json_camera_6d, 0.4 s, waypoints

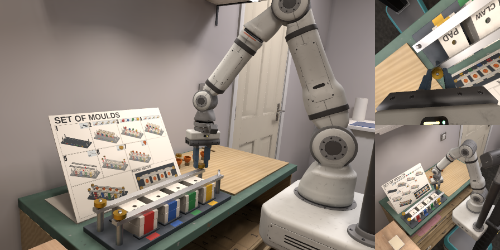R 47 137 973, -6 98 19, -93 1 -38, 27. Base. Camera 1286, 6 -98 -18
{"arm": {"position": [0.047, 0.137, 0.973], "rotation": [0.371, 0.195, -0.908, -0.926, 0.013, -0.376], "gripper": 0.027}, "base": [0.000, 0.000, 0.000]}

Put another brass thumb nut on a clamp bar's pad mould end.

{"arm": {"position": [0.047, 0.137, 0.973], "rotation": [-0.556, 0.121, -0.823, -0.829, -0.152, 0.538], "gripper": 0.021}, "base": [0.000, 0.000, 0.000]}
